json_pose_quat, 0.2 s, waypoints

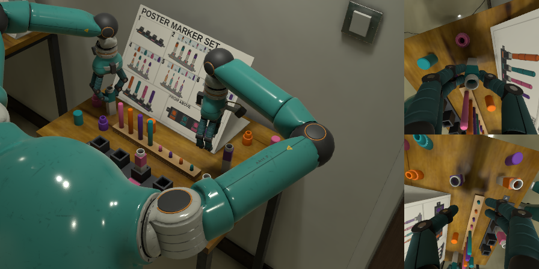R 497 -108 138, 0 1 -100, -100 -10 0, 49, tips 0 -34 146, 12 32 146, -12 32 146. L 569 265 75, 1 0 -100, 87 -49 1, 19, tips 0 19 145, 12 -17 146, -12 -17 146. Base. Camera -436 -502 1069, 67 30 -67, 47 -88 7
{"right": {"position": [0.497, -0.108, 0.138], "rotation": [0.001, -0.740, 0.672, 0.004], "gripper": 0.049, "thumb": [0.000, -0.034, 0.146], "index": [0.012, 0.032, 0.146], "middle": [-0.012, 0.032, 0.146]}, "left": {"position": [0.569, 0.265, 0.075], "rotation": [0.003, 0.862, 0.507, 0.001], "gripper": 0.019, "thumb": [0.000, 0.019, 0.145], "index": [0.012, -0.017, 0.146], "middle": [-0.012, -0.017, 0.146]}, "base": [0.000, 0.000, 0.000]}

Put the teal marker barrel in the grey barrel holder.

{"right": {"position": [0.519, -0.138, 0.135], "rotation": [0.002, -0.763, 0.646, 0.000], "middle": [-0.012, 0.033, 0.146]}, "left": {"position": [0.569, 0.266, 0.075], "rotation": [0.002, 0.862, 0.507, 0.006], "gripper": 0.004, "thumb": [0.000, 0.007, 0.141], "index": [0.012, -0.008, 0.143], "middle": [-0.012, -0.008, 0.143]}, "base": [-0.001, 0.000, 0.000]}
